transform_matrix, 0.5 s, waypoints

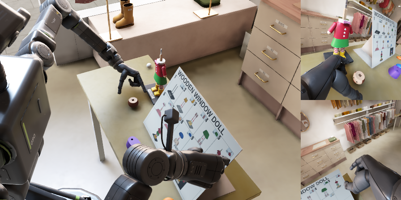R 570 -129 376, 28 70 -65, 93 -37 0, 24, tips 15 20 124, 15 74 125, 6 43 74, -10 40 66, -21 39 60. L 332 452 53, 9 -76 -64, -99 -12 0, 72, tips 16 12 122, 15 -105 124, 6 -44 74, -10 -40 66, -22 -39 59. Base. Camera 424 -565 982, -1 72 -70, 100 2 1
right matrix: 0.241 0.928 0.284 0.570 0.603 -0.373 0.705 -0.129 0.760 0.001 -0.650 0.376; gripper: 0.024; thumb: 0.015 0.020 0.124; index: 0.015 0.074 0.125; middle: 0.006 0.043 0.074; ring: -0.010 0.040 0.066; little: -0.021 0.039 0.060
left matrix: 0.071 -0.993 0.092 0.332 -0.635 -0.116 -0.764 0.452 0.769 -0.004 -0.639 0.053; gripper: 0.072; thumb: 0.016 0.012 0.122; index: 0.015 -0.105 0.124; middle: 0.006 -0.044 0.074; ring: -0.010 -0.040 0.066; little: -0.022 -0.039 0.059
base: 0.000 0.000 0.000

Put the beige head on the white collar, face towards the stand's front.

right matrix: 0.242 0.928 0.284 0.570 0.603 -0.373 0.705 -0.129 0.760 0.000 -0.650 0.376; thumb: 0.015 0.019 0.124; middle: 0.006 0.044 0.074; little: -0.021 0.040 0.060
left matrix: 0.077 -0.993 0.087 0.337 -0.637 -0.116 -0.762 0.418 0.767 0.003 -0.642 0.026; gripper: 0.043; thumb: 0.015 -0.007 0.124; index: 0.015 -0.086 0.126; middle: 0.006 -0.044 0.073; ring: -0.010 -0.041 0.065; little: -0.021 -0.039 0.059
